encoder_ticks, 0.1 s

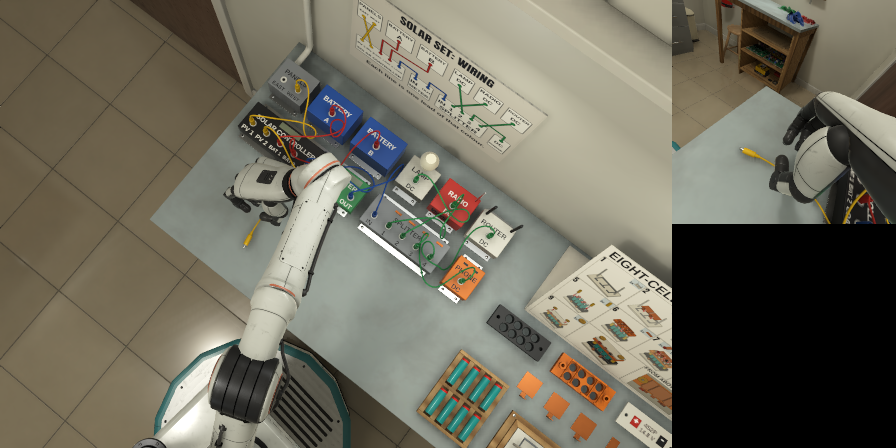R joints -27 37 80 13 91 -119, 488 387 60, -26 -9 -96, -34 94 0, 9, tips 24 45 154, 25 89 157, 9 62 105, -14 57 94, -30 56 85. Torso joints 431. Base. Camera 441 90 1404, 12 11 -99, 72 -70 1
1735,2472,2958,2196,3089,698,9,24,45,154,25,89,157,9,62,105,-14,57,94,-30,56,85,431,0,0,2048

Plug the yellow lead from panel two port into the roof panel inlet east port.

1735,2522,2921,2165,3148,696,9,24,45,154,25,89,157,9,62,106,-14,57,94,-30,56,84,431,0,0,2048
